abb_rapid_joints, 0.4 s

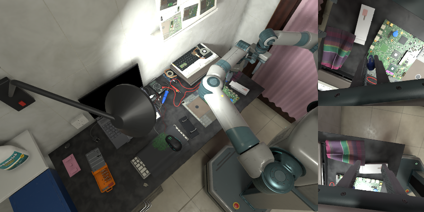R joints 72 62 -64 122 88 -103 -32, 497 -349 148, 0 0 -100, -100 1 0, 61. L joints 91 -13 -94 71 93 -86 -61, 553 -217 117, 0 1 -100, -57 82 1, 19. Torso joints 627. Base. Camera 252 577 1131, 39 -27 -88, -65 -76 -5
T_ROB_R: MoveAbsJ [71.6,62.4,-63.7,121.7,87.9,-102.6,-32.3], vmax, fine, tool0;
T_ROB_R: g_MoveTo 60.5;
T_ROB_L: MoveAbsJ [91.3,-12.6,-94.3,71.4,92.7,-86.3,-61.4], vmax, fine, tool0;
T_ROB_L: g_MoveTo 19.2;
Set_torso [627.2];
Set_base [0.0,0.0,0.0];

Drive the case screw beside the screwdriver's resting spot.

T_ROB_R: MoveAbsJ [71.6,62.3,-63.5,121.7,87.9,-102.8,-32.3], vmax, fine, tool0;
T_ROB_L: MoveAbsJ [91.0,-12.2,-94.0,72.4,92.1,-86.4,-119.7], vmax, fine, tool0;
T_ROB_L: g_MoveTo 0.0;
